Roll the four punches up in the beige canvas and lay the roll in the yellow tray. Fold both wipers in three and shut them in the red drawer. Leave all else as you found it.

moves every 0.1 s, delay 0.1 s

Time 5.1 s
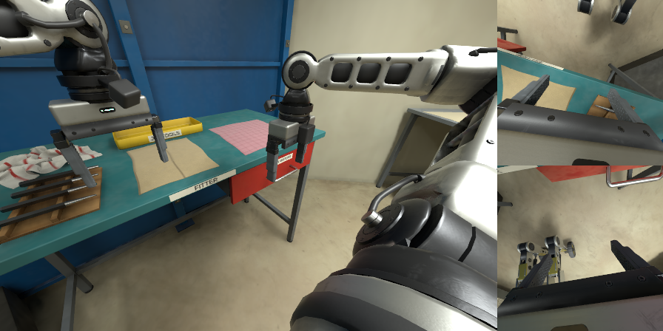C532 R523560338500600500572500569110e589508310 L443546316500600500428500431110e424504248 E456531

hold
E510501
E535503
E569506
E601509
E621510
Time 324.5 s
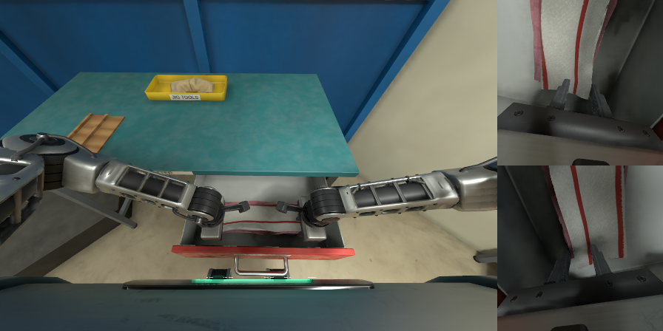C556 R541643284500600503502497600038e606558278 L475643285500600503498503400038e409561292 E500555

hold
hold
R500497500500500500506 L500497500500500500506
R500494500 L500494500500500500507
R500492500 L500487500
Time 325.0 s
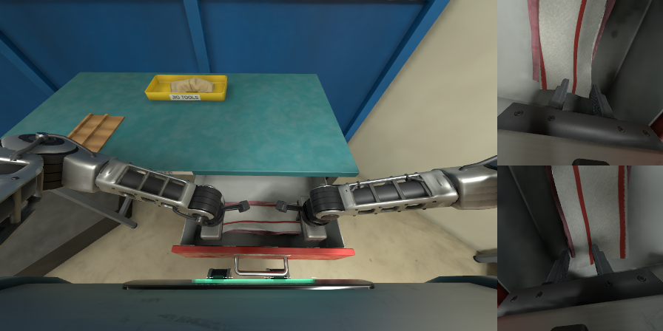C556 R541642284500600502502498600044e606557278 L475642285500600502498502400044e408561292 E500555

R500491500 L499480500
R500489500 L499474500
R500486500 L500470500500500500503
R500483500 L501466501e497481506
R500481500 L500463500500500500503e497479506
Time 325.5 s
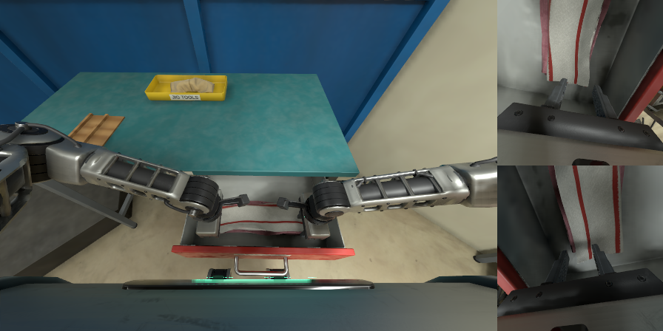C556 R541637284500600502501498600044e607555278 L475631285500600502498502400048e406555293 E500555

R500479500 L498461501e495478504
R500478500 L495460502e492476502
R500478500 L490461504
R500477500 L483463505499500501504
R500477499 L475469508
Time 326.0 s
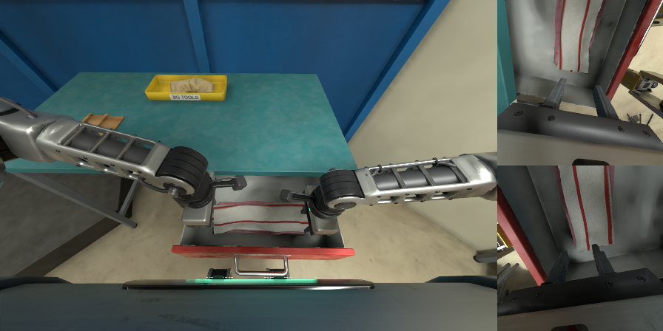C556 R541626284500600502502498600044e610550277 L473610286501600503498503400051e402543295 E500555

R499478499 L469475510
R498479498 L467482511
R498481498 L466486511500500500504
R498483498 L468488510
R497485498 L471489509
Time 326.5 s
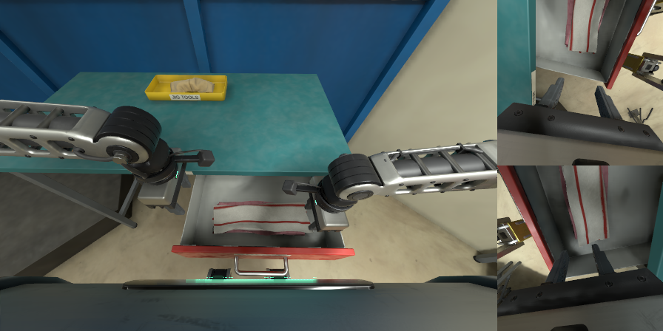C556 R540614283500600502502498600044e611545278 L457597291500600502498502400059e386533282 E500555

R497488498 L475491508
R498491498 L479493507
L488496504
hold
hold
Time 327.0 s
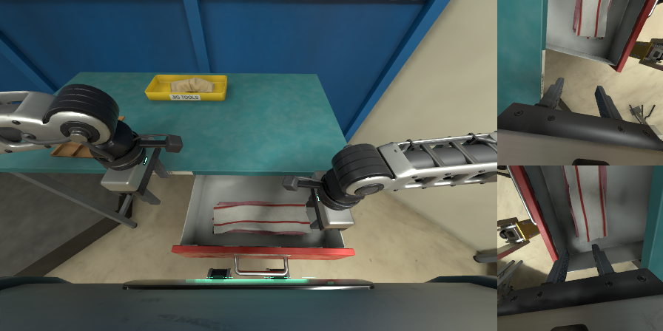C556 R539608283500600502502498600044e610543279 L445593295500600502498502400059e378531270 E500555

hold
R500500500 L500500500 B499500500
B490500500
B477500500
B468500500
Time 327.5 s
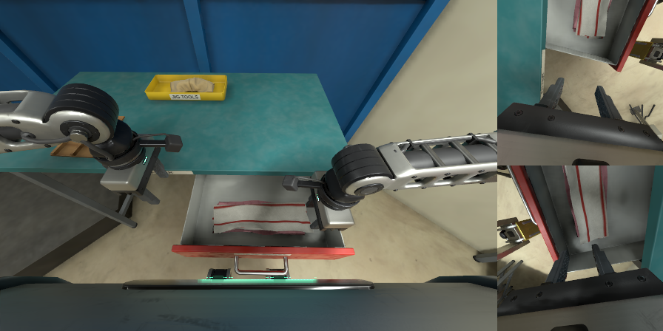C556 R539608282500600501502499600044e610543278 L445593295500600502498502400059e378531269 E500555

B470500500
B483500500
hold
hold
hold
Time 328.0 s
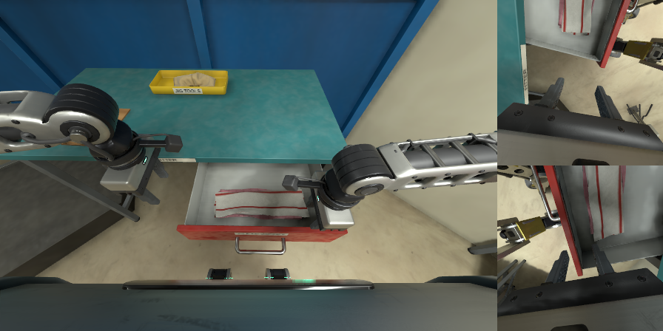C556 R539608283500600502502498600044e610543279 L445593295500600502498502400059e378531270 E500555

hold
hold
hold
R493501495500500500497
R486501490501500500496
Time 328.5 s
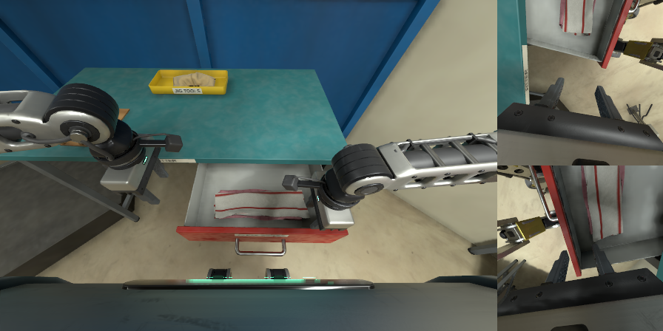C556 R539608282500600502502498600044e610543279 L445593295500600502498502400059e378531270 E500555

R480502488
R477502487501500500497
R476503485
R475503484501500500497
R474503483
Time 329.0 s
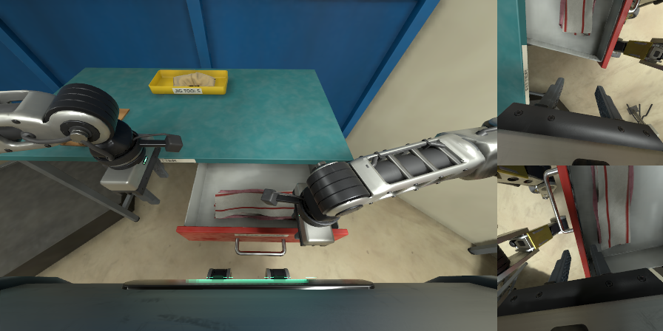C556 R527609275500600503502497600034e599549288 L445593295500600502498502400059e378531270 E500555

R474503482501500500497
R475508483
R478513486501500500500
R483519490
R488522494
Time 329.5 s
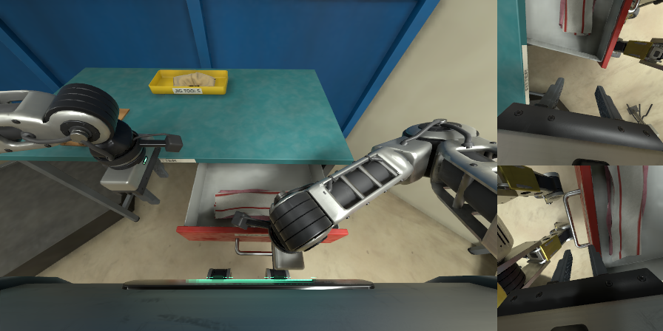C556 R515614267501600505502495600031e580559296 L445593295500600502498502400059e378531270 E500555

R493522497500500501500
R496521498
R498524499502500500500
R499527500504500500500e496510496
R500528500505500500500
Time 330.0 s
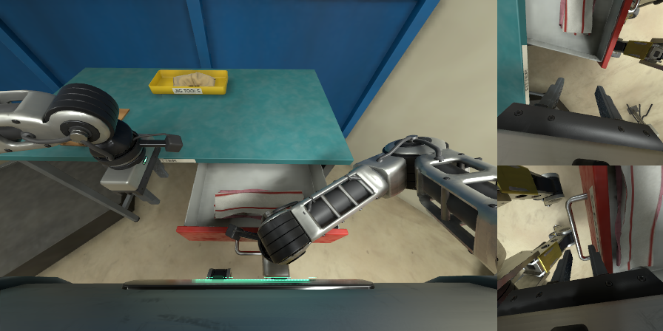C556 R511627266500600507502493600031e576566294 L445593295500600502498502400059e378531270 E500555

R501527500506500500500
R501523499506500500500
R500519499505500501500
R499514499503500501500
R500509500
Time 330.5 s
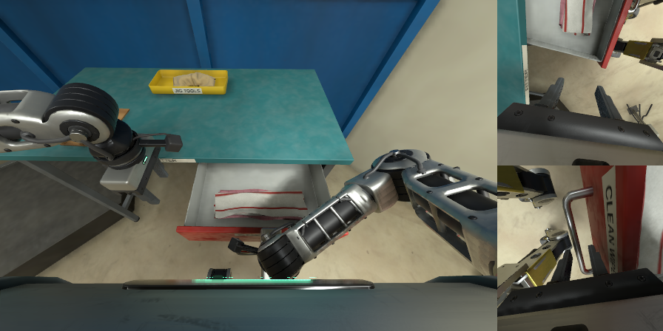C556 R512639266500599517502483599031e574572291 L445593295500600502498502400059e378531270 E500555

R500504500
hold
hold
R500500500501500500469
hold
hold
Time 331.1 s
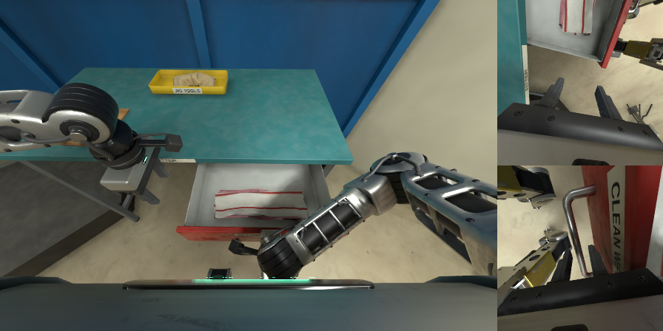C556 R512641265500598517502483598026e574573290 L445593295500600502498502400059e378531270 E500555

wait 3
R500500501
R500500504
R501500508
R501500512
R501500516
R501500518
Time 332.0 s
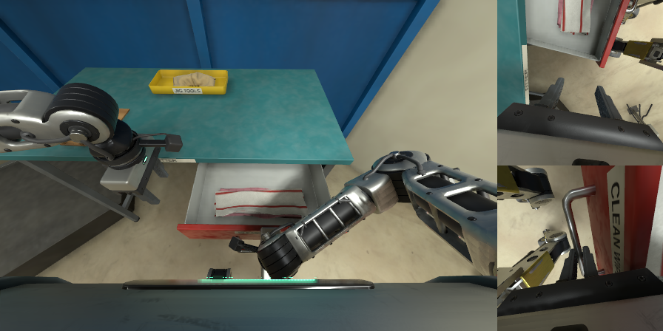C556 R512641268500598517502483598012e575572290 L445593295500600502498502400059e378531270 E500555

R501500521
R501500524
R501500527
R501500528e503486507
R501500529503500499500e501488506
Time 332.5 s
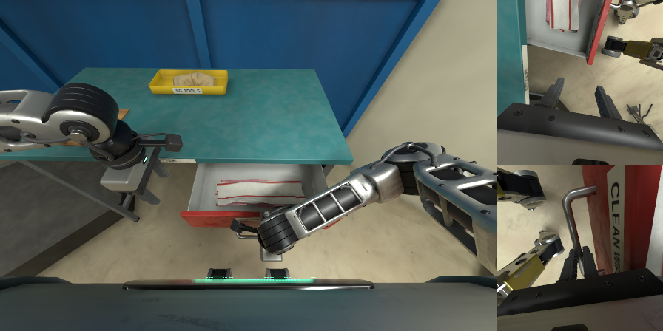C556 R512641278500599517502483599012e578567292 L445593295500600502498502400059e378531270 E500555

R501499531506500499500e501491505
R501499532507500500500
R501499533508500500500
R501499532508500500500
R501499532508500500500
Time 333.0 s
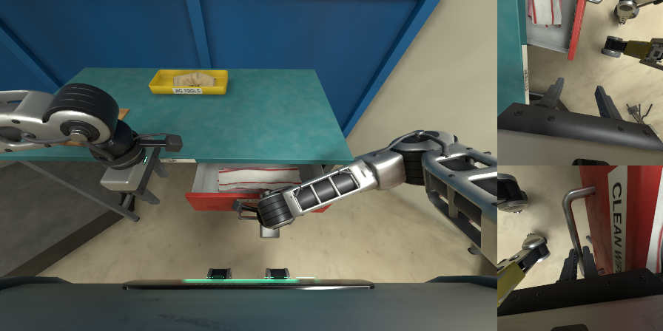C556 R512641293501597524502476597012e578563295 L445593295500600502498502400059e378531270 E500555

R501499532508500500500
R501499531508500500500
R501500529507500500500
R500499528506500500500e497494504
R500499526505500500500
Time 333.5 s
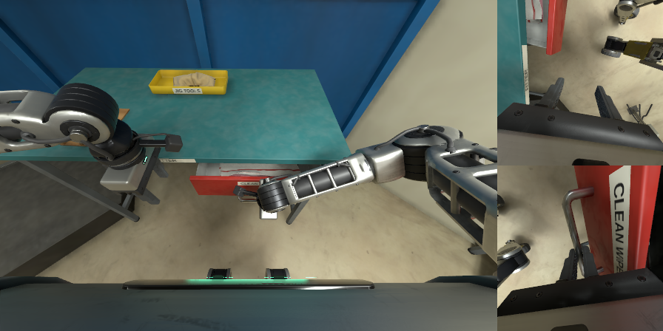C556 R513640308500593536502464593012e579561296 L445593295500600502498502400059e378531270 E500555

R500499524
R500500520502500500500
R500500518
R500500515
R500500513
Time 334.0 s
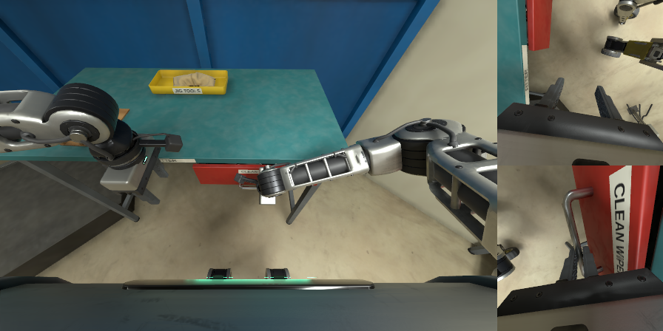C556 R513640320501592540502460592012e578558297 L445593295500600502498502400059e378531270 E500555

R500500509
R500500506
hold
hold
hold
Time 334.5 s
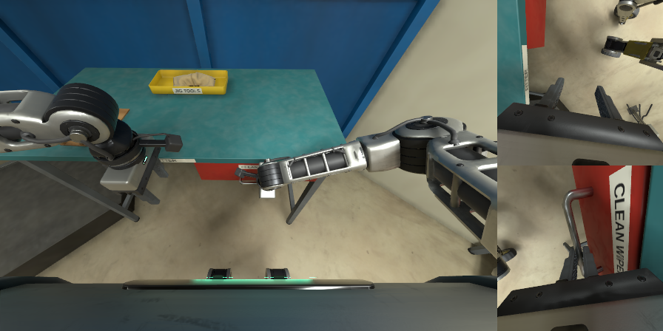C556 R513640324501591540502460591012e577558298 L445593295500600502498502400059e378531270 E500555

R500500501
R500500502
R500500503
hold
hold
R500500502
R500500501500500500518
R500500500
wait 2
R500499499
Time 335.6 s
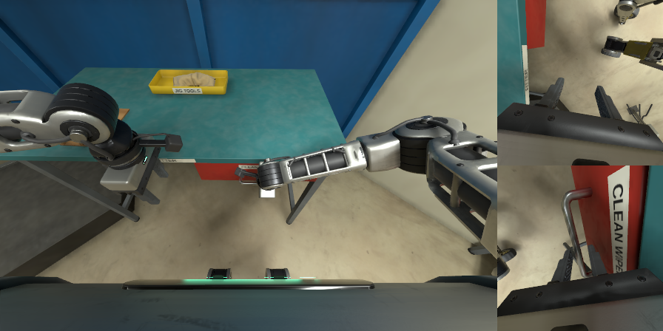C556 R513640324501591541502459591030e577558297 L445593295500600502498502400059e378531270 E500555

R500493496
R500486494
R500483493
R500483493e503489503
R500481491
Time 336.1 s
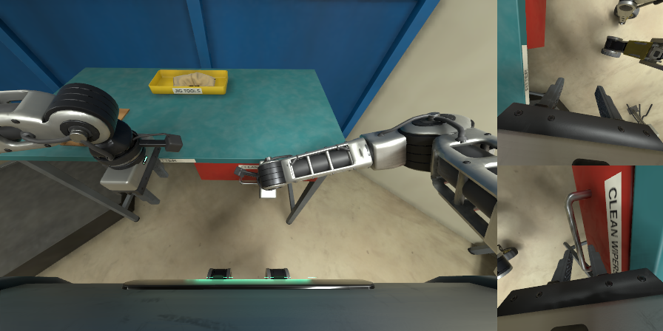C556 R513635322500591541502459591030e579556298 L445593295500600502498502400059e378531270 E500555

R501478489500500500504
R504475487499500500500
R509474485497500500506
R516476483496500500500
R522479481495500500506
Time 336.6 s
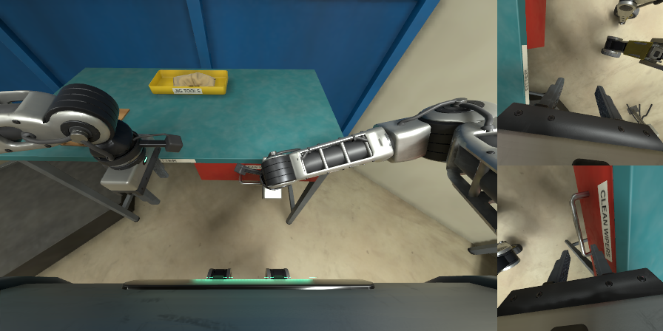C556 R515623316500592539502461592040e583549298 L445593295500600502498502400059e378531270 E500555

R528482480494500500500
R531484480494500499506
R531485481494500499500
R531486482494500500505e532483479
R529487482495500500500e530483478
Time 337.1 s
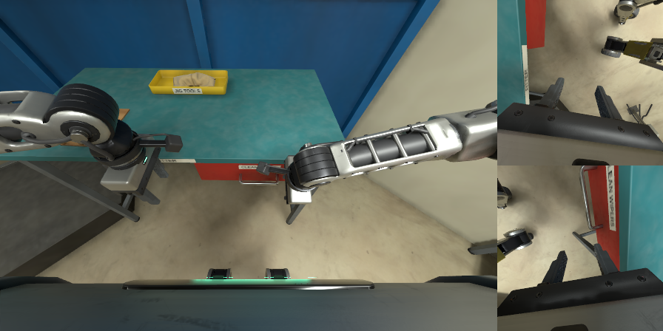C556 R529613305500595530501470595052e599542291 L445593295500600502498502400059e378531270 E500555

R527488483495500500503
R524489485495500500500
R520491488496500500500
R512495493
R504498497
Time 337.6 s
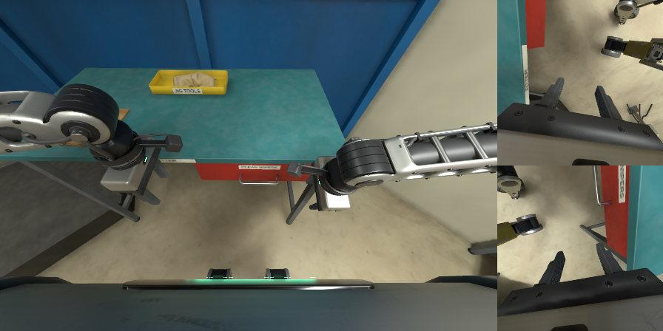C556 R543607297500598521502479598060e612535278 L445593295500600502498502400059e378531270 E500555

hold
hold
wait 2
R500500501
R501500502
hold
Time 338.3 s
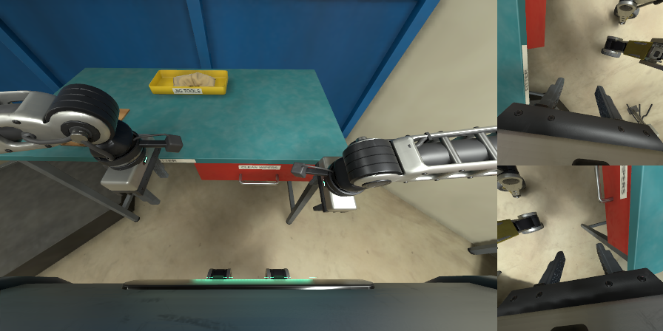C556 R544607296500598521501479598060e613535277 L445593295500600502498502400059e378531270 E500555

hold
hold
hold
hold
hold
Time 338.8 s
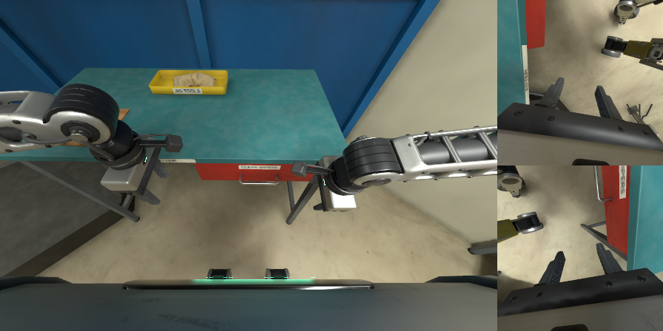C556 R544607296500598521501479598060e614535277 L445593295500600502498502400059e378531270 E500555

hold
hold
hold
hold
hold
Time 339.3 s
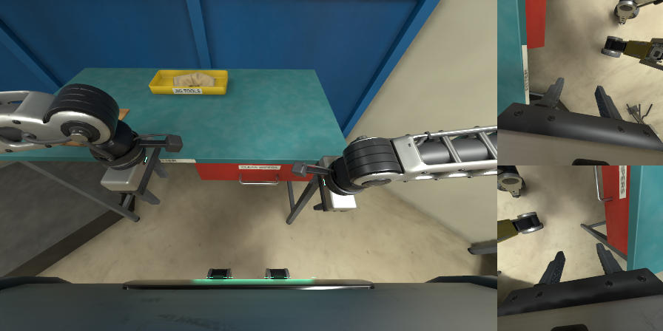C556 R544607296500598521501479598060e614535277 L445593295500600502498502400059e378531270 E500555

done
